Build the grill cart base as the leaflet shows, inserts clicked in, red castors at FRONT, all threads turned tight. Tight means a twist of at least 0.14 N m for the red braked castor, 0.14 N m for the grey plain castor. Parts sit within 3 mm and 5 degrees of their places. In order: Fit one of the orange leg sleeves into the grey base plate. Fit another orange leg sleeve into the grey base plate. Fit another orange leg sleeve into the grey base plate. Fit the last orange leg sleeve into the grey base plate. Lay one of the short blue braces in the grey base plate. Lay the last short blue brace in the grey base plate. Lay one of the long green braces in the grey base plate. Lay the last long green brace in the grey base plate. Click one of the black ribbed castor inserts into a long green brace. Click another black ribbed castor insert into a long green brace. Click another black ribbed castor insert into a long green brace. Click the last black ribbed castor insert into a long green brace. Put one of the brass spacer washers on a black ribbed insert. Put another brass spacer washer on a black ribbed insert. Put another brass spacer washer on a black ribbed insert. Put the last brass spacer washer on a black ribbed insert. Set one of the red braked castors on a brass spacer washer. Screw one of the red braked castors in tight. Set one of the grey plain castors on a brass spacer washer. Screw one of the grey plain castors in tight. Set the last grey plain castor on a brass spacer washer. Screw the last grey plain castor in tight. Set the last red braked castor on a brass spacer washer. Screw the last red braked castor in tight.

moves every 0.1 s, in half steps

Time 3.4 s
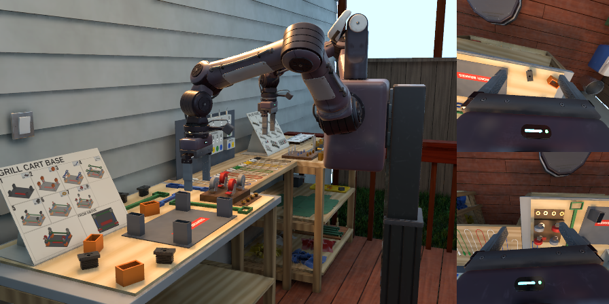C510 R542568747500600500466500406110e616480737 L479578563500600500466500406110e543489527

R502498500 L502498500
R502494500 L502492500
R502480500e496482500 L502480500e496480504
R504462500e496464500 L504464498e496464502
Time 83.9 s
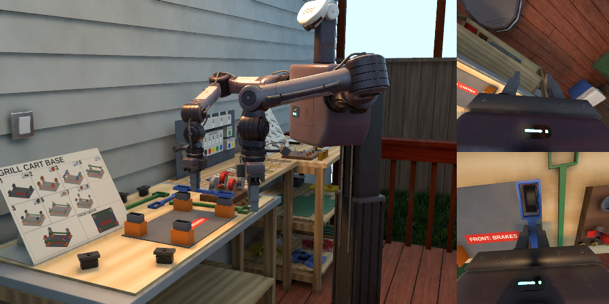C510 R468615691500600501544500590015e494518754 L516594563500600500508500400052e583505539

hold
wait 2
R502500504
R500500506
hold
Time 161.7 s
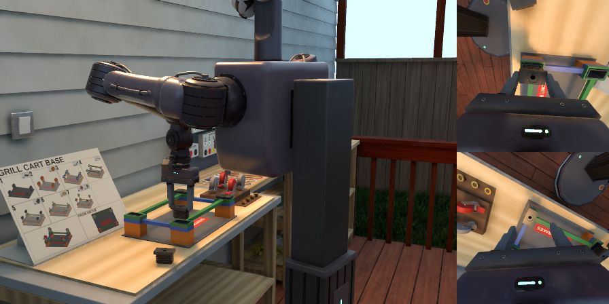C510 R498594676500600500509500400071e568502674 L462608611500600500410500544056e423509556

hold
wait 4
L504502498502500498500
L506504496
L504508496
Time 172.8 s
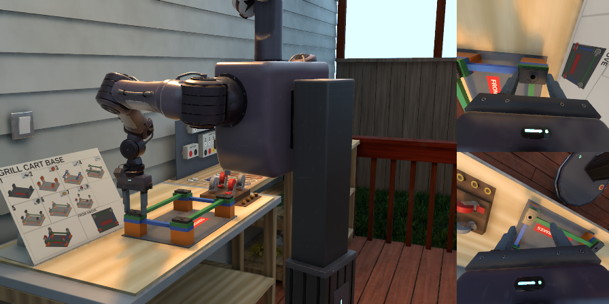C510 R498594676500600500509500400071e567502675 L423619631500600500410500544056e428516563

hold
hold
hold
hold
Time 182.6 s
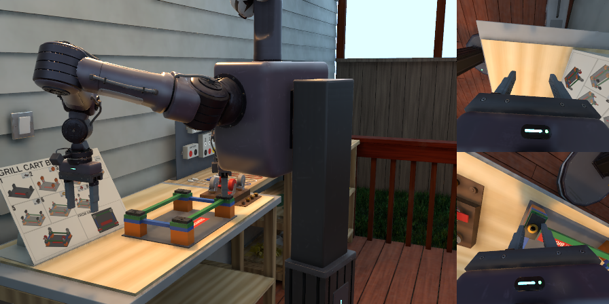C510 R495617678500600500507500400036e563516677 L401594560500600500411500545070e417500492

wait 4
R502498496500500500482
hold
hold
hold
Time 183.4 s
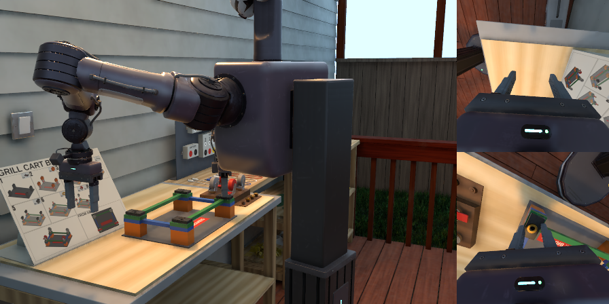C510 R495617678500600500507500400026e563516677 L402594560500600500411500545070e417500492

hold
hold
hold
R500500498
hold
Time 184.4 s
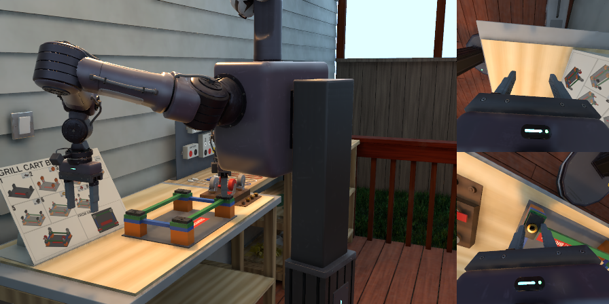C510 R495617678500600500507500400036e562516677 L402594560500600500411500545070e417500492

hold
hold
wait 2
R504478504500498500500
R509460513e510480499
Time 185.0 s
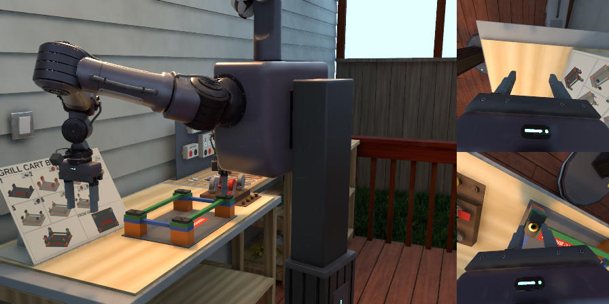C510 R495614679500600500508500400036e563516677 L401594560500600500411500545070e417500492

R521472540500494500500e518484499
R536498567500490500500e520498497 Le498502506
R543516581500490500500e520502497
R544520585500490500500
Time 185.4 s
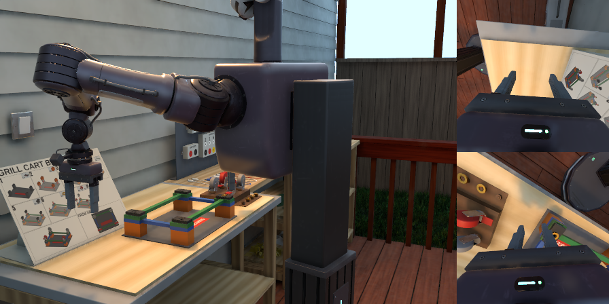C510 R502613691500600500513500401036e568514676 L402594560500600500411500545070e417500491

R543520583500490500500
R543522581500488500500
R543522581502488500500
R543522581502490500500
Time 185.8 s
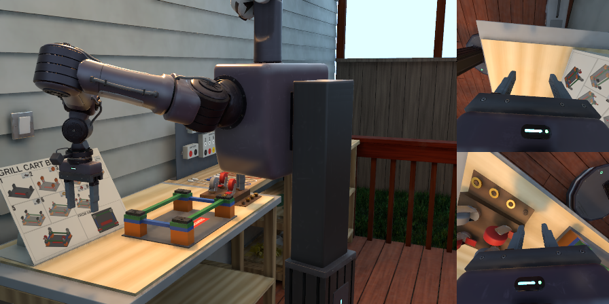C510 R512619713500600500523500403036e569516676 L402594560500600500411500545070e417500491

R541520583502490500500
R543522583502488500500
R541524579500488500500
R535526569500492502500
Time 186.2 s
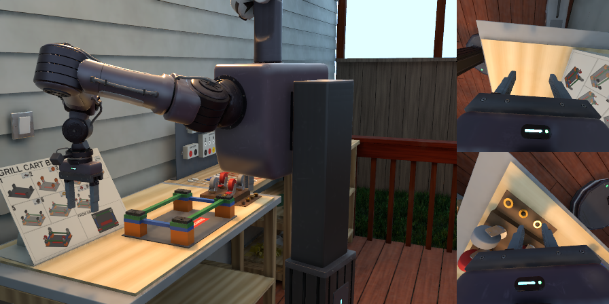C510 R520624729500600499530499405036e562520677 L402594560500600500411500545070e417501491

R523526544502494500500
R513524519
R504516506
R502506500
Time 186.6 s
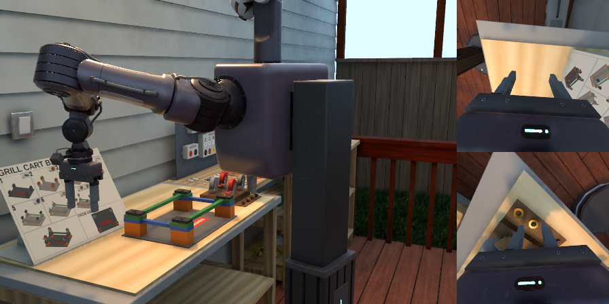C510 R523630736500600500533500406036e556525677 L402594560500600500411500545070e417501491

R502502498
hold
hold
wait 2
R500496496
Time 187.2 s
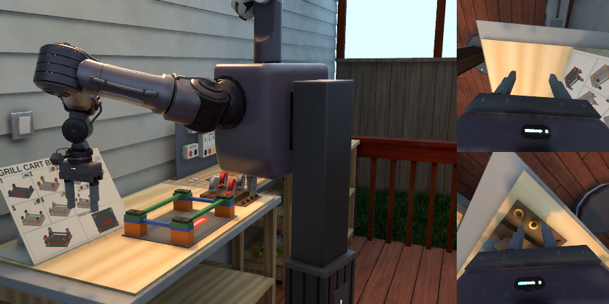C510 R523630736500600500533500406036e556525677 L402594560500600500411500545070e417501491

R500494494
hold
hold
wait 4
R504508496
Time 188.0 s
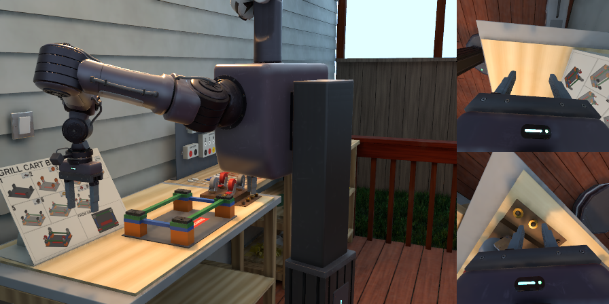C510 R523630736500600500533500406036e556525677 L402594560500600500411500545070e417501491

R508516497
R506514498500500502500
R502510498500500502481e490522499
R500506496
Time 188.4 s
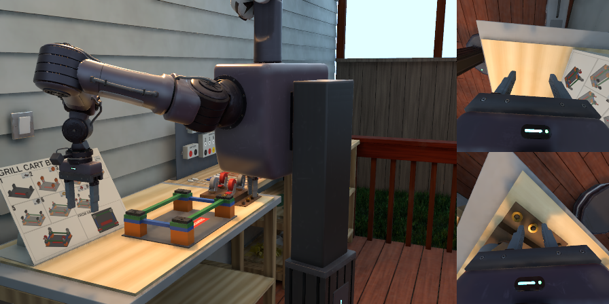C510 R524633736499600500533500406036e556528677 L402594560500600500411500545070e417501491

hold
R500498496
hold
hold
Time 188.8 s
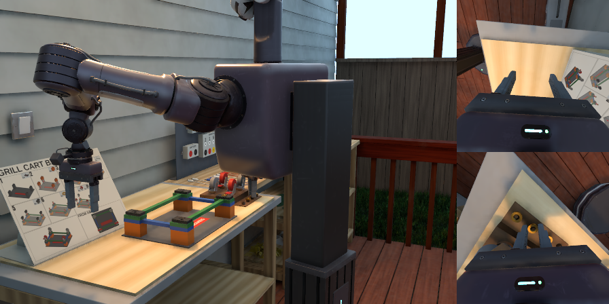C510 R524634736499600500533500406021e556528677 L402594560500600500411500545070e417501491

hold
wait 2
R502474496
R500448496
R496424494
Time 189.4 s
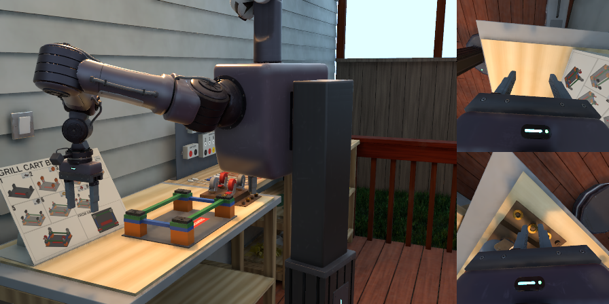C510 R524629736499600500533500406020e559525677 L402594560500600500411500545070e417501491

R489410489
R467414478
R448428466
R429452459
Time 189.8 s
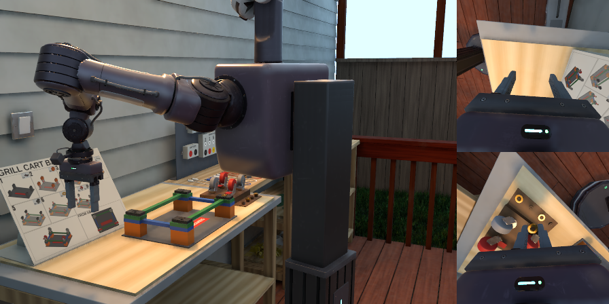C510 R517611732499600500533500406020e562517677 L402594560500600500411500545070e417501491

R417474452e458488501
R415488450e446490498
R413494448
R415494448
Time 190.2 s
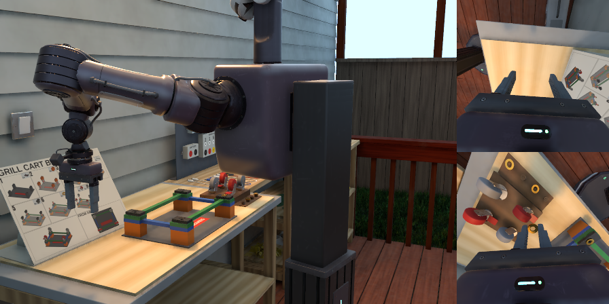C510 R498607722500600500533500406020e554515677 L402594560500600500411500545070e417501491

R415494450500500500500
R415496450
R413496450
R413496450
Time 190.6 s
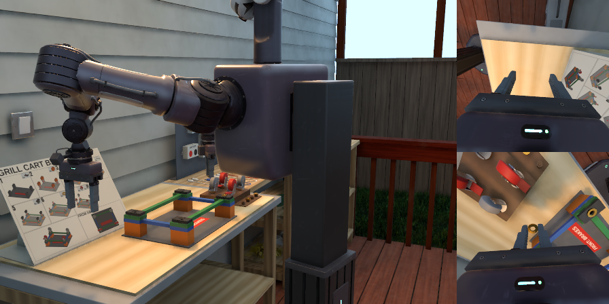C510 R481606712500600500533500406020e540515675 L402594560500600500411500545070e417501491

R415496450
R419494450
R425496455e420502465
R446500468
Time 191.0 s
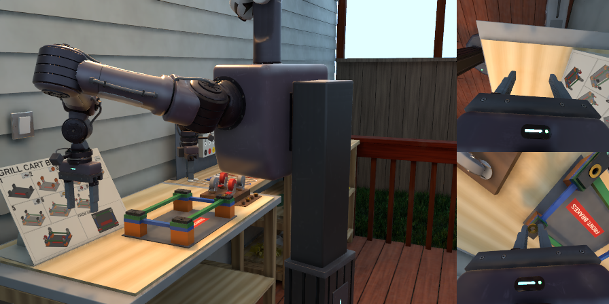C510 R460606700500600500533499405020e525516670 L401594560500600500411500545070e417501491

R469504480
R489506489
R496502496
hold
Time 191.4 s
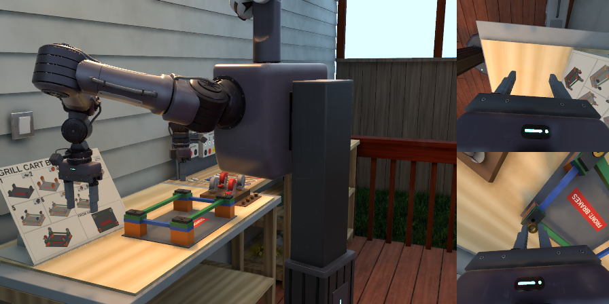C510 R455607698500600500533500406020e520517667 L401594560500600500411500545070e417501491

hold
hold
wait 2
R506500498
hold
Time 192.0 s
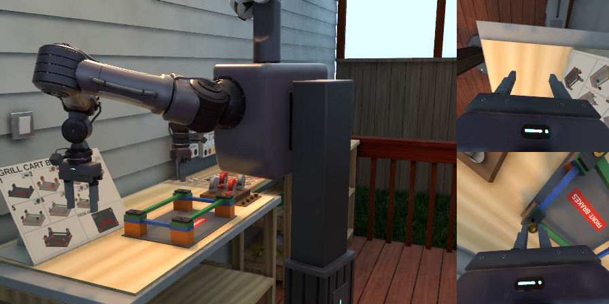C510 R455607698500600500533500406020e520517667 L401594560500600500411500545070e417501491

hold
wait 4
R504512498
R504526498500502500500
R504532500
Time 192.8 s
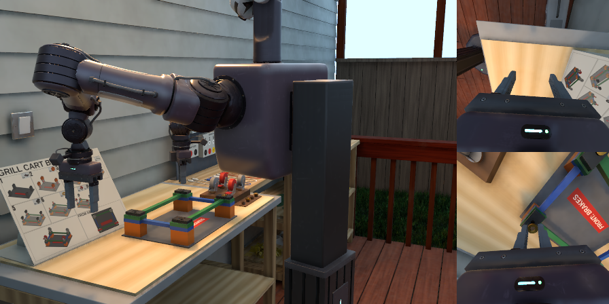C510 R455610698500600500532500405020e519519667 L401594560500600500411500545070e417501491

R504528500502500500500
R504522496
R504512498
R504506498
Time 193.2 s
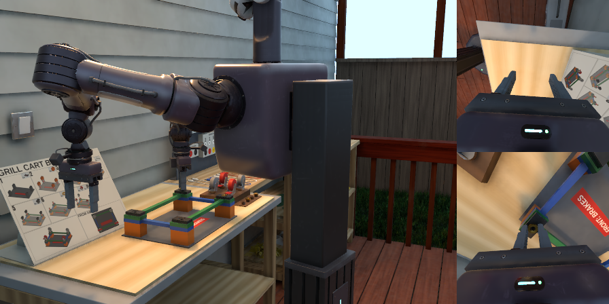C510 R455615698500600500532500405020e519522667 L401594560500600500411500545070e417501491

hold
hold
hold
R502500496
R502502496498498500515
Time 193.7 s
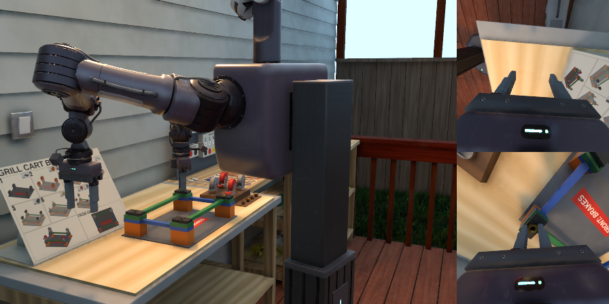C510 R455616698500600500532500405020e519522666 L401594560500600500411500545070e417501491

R502502498
R504500498500500500500
hold
hold
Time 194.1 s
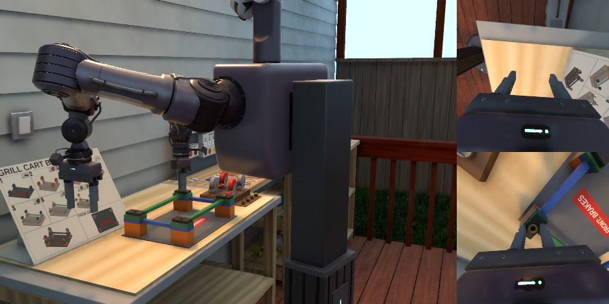C510 R455617698500600500533500406035e518522666 L401594560500600500411500545070e417501491

hold
hold
hold
hold
R504498498500500500482
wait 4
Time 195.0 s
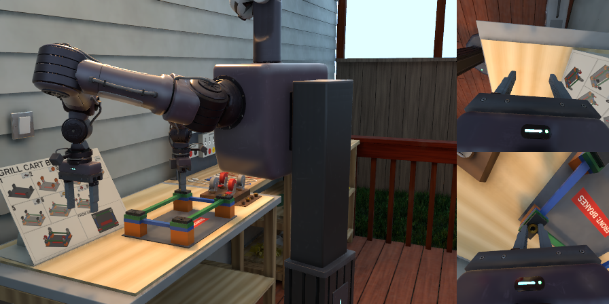C510 R455616698500600500533500406021e518522666 L401594560500600500411500545070e417501491

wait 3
R506500498
hold
R506498498500500500515
hold
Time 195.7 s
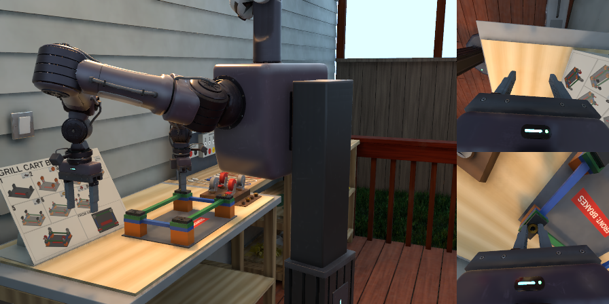C510 R455617698500600500533500406021e518522666 L401594560500600500411500545070e417501491

hold
hold
hold
hold
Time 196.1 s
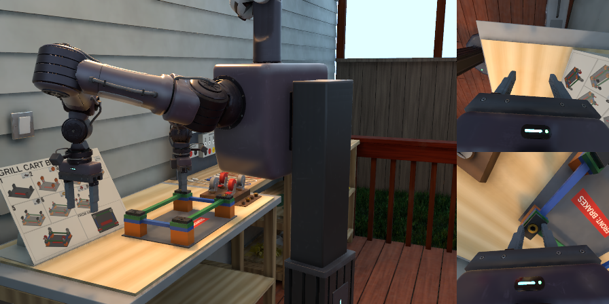C510 R455616698500600500533500406036e518522666 L401594560500600500411500545070e417501491

hold
hold
R508474501
R518452507500502500500
R546456527500506500500
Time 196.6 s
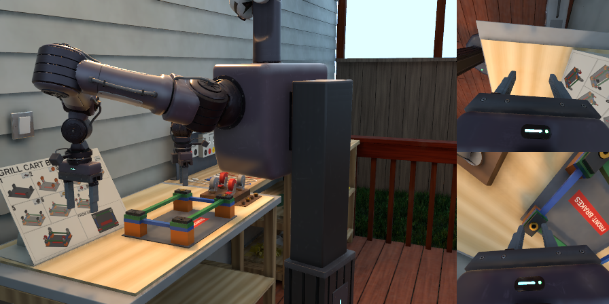C510 R457610699500600500532500405036e521519668 L401594560500600500411500545070e417501491

R577472545500508500500
R593486554500508502500
R594496556500508500500
R592500556500510500500e553496516
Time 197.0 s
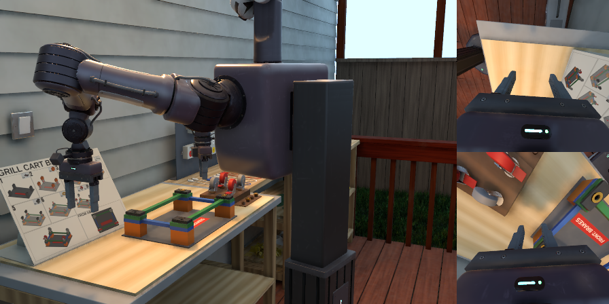C510 R477608712500600500525500403036e536517674 L402594560500600500411500545070e417501491

R590498556500510500500e547494511
R592498556500510500500
R592498556500510500500
R592498556500510500500
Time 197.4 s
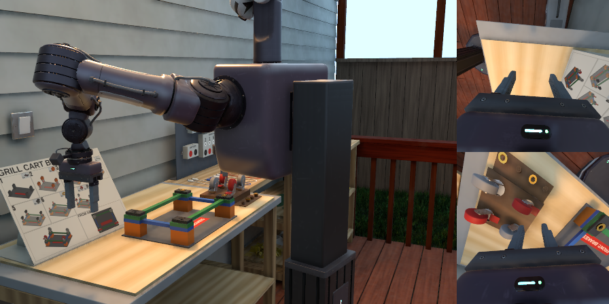C510 R497608725500600500518500402036e549516677 L402594560500600500411500545070e417501491

R590498556500508500500
R591500554500508500500
R591504554500510500500
R587518552500510500500
